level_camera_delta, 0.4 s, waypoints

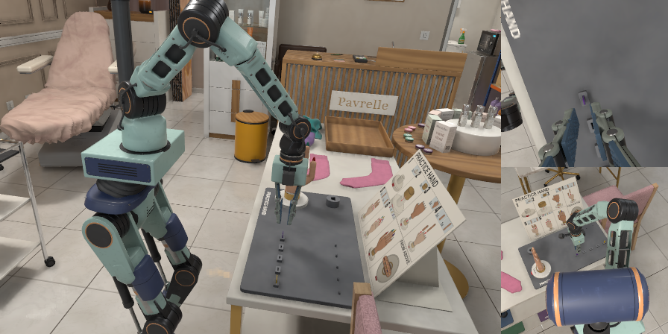R 132 596 945, 0 100 0, 98 0 -18, 19. Base. Camera 693, 2 42 91, 100 -5 0

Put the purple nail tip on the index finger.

R500543500499498500500 B500500500
